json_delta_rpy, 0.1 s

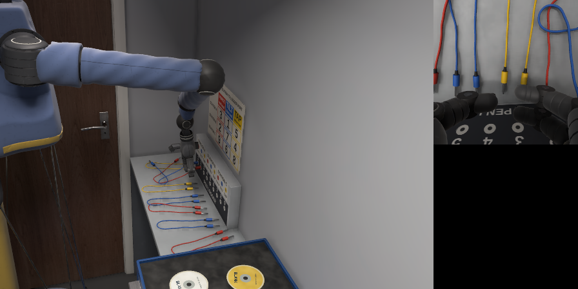R 726 -75 94, 11 -4 -99, 30 95 0, 20, tips 0 -22 159, 15 20 160, -15 21 160. Base. Camera -65 -1661 1144, 45 77 -45, 88 -48 6

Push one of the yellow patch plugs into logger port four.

{"arm": {"position": {"x": 0.0, "y": -0.4, "z": -5.8}, "rotation": {"roll": -0.2, "pitch": -0.1, "yaw": -0.3}}}
